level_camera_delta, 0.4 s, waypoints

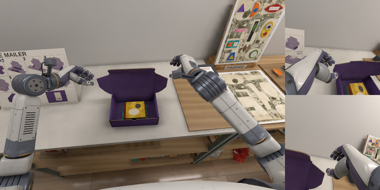R 134 401 460, -36 78 51, 16 -49 86, 40, tips 15 19 124, 21 75 126, 4 75 125, -12 75 122, -28 77 109. L -235 436 430, 72 67 19, 25 0 -97, 30, tips 15 -25 124, 21 -69 125, 4 -69 125, -13 -70 122, -28 -72 109. Base. Head -6 52. Camera 1502, 0 79 62, 100 0 0

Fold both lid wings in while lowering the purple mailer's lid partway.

R501529486456502555501t500500500i500499500l500500500 L506497515499511496501t500501500i500500500m500500500r500500500l500500500 B500500500
